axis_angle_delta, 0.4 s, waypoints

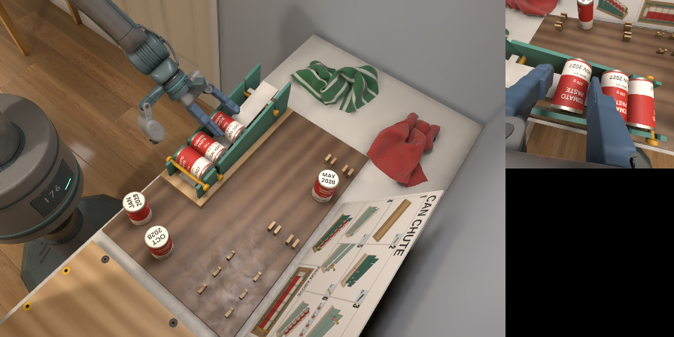R 555 238 122, 72 -10 -69, -32 -92 -20, 58. Base. Camera 786 -282 885, -13 50 -86, 94 33 5

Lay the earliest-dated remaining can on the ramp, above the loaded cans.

position: -1.5 -2.4 4.9; rotation: 0.08 0.08 -0.99 5.1; gripper: 7.1
base: 0.0 0.0 0.0
